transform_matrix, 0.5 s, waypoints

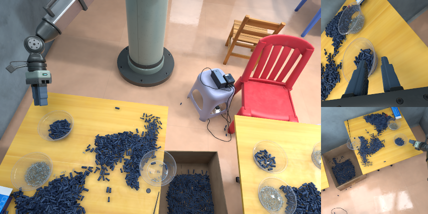R 859 -308 637, 76 16 -63, -23 -84 -49, 27. Camera 1285 160 1377, -54 0 -84, -10 99 7
matrix: 0.608 -0.232 0.759 0.859 -0.517 -0.842 0.156 -0.308 0.603 -0.488 -0.632 0.637; gripper: 0.027

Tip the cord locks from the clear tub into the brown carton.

matrix: 0.608 -0.232 0.759 0.902 -0.517 -0.842 0.156 -0.297 0.603 -0.487 -0.632 0.602
